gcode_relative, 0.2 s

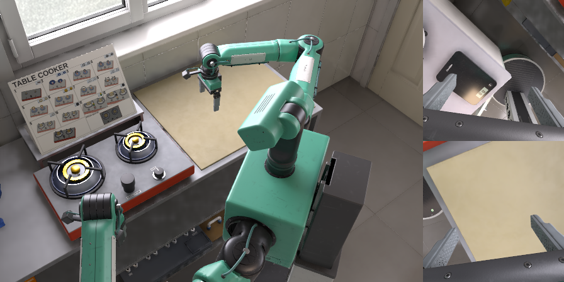R 425 -466 201, -1 0 -100, 75 -66 -1, 110. L 406 310 322, 0 0 -100, 0 -100 0, 110. Base. Camera -18 764 1428, 22 -63 -75, -93 -36 3

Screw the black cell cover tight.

M2
